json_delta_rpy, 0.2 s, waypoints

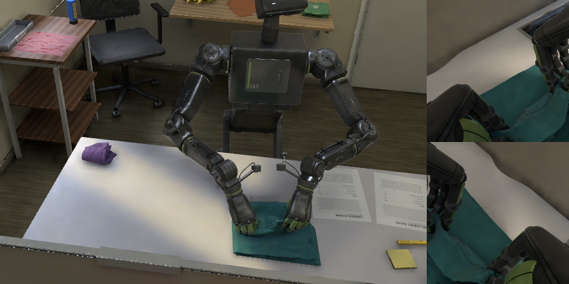R 592 -58 784, -13 23 -96, 93 38 -4, 2, tips 17 35 124, 22 52 126, 4 53 125, -12 45 120, -27 49 109. L 580 59 787, -6 -24 -97, -99 13 3, 2, tips 15 -33 125, 21 -50 126, 4 -50 126, -13 -47 122, -27 -49 109. Base. Camera 1788 -216 2027, -80 1 -60, -2 100 4

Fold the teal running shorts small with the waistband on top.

{"right": {"position": {"x": 7.6, "y": 0.3, "z": 10.4}, "grip": 0.00, "thumb": {"thumb_x": 6.0, "thumb_y": 49.3, "thumb_z": -31.1}, "index": {"index_x": -4.0, "index_y": -31.8, "index_z": -17.9}, "middle": {"middle_x": 1.4, "middle_y": -15.2, "middle_z": -8.3}, "ring": {"ring_x": 0.5, "ring_y": -2.7, "ring_z": -1.5}, "little": {"little_x": -0.8, "little_y": 0.6, "little_z": 0.0}}, "left": {"position": {"x": 9.7, "y": -0.5, "z": 10.7}, "grip": 0.00, "thumb": {"thumb_x": 8.0, "thumb_y": -50.2, "thumb_z": -30.9}, "index": {"index_x": -4.6, "index_y": 30.1, "index_z": -17.7}, "middle": {"middle_x": 0.4, "middle_y": 14.6, "middle_z": -8.5}, "ring": {"ring_x": 0.0, "ring_y": 0.2, "ring_z": -0.1}, "little": {"little_x": 0.1, "little_y": 0.0, "little_z": 0.0}}, "base": {"forward": -0.6, "left": 0.0, "turn_left": 0.0}}
